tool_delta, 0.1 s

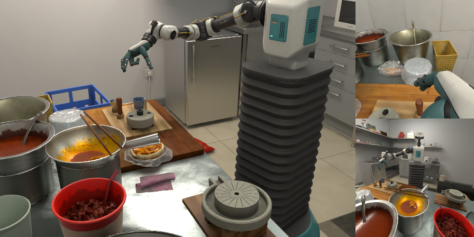R -184 456 1558, 11 77 -63, -98 -1 -18, 96, tips 15 -12 123, 24 105 124, 6 106 125, -10 40 66, -22 39 60. Base. Camera 719, -1 41 91, 100 1 0

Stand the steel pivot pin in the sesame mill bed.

R495507503501500501500t500500500i500500500m499500500r500500500l501500500 B497502500
